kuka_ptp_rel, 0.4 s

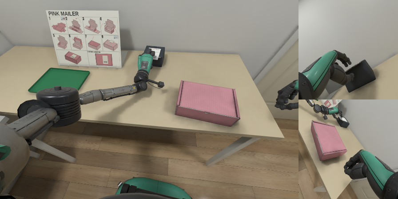R joints 20 99 -27 111 116 -36 -32, 464 -362 924, 6 5 -100, 80 59 8, 0, tips 14 41 124, 21 51 126, 4 51 125, -13 51 122, -28 53 109. L joints 63 23 -88 54 -65 -51 139, 750 143 855, 90 -1 -43, -43 1 -90, 29, tips 15 -25 124, 24 -69 125, 6 -69 125, -10 -40 66, -22 -39 60. Torso joints 241. Base. Head 12 45. Camera 134 17 1285, 59 15 -79, 20 -98 -3

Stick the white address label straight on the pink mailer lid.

R: PTP_REL {A1 -0.01, A2 -0.05, A3 0.02, A4 -0.04, A5 -0.02, A6 -0.03, A7 -0.01}
L: PTP_REL {A1 0.04, A2 -0.07, A3 0.01, A4 -0.11, A5 0.01, A6 0.06, A7 0.01}
L: GRIP(21.6)
L: SET_thumb({thumb_x 0.0, thumb_y -4.2, thumb_z 0.0})
L: SET_index({index_x 0.0, index_y 3.7, index_z -0.1})
L: SET_middle({middle_x 0.0, middle_y 4.5, middle_z 0.0})
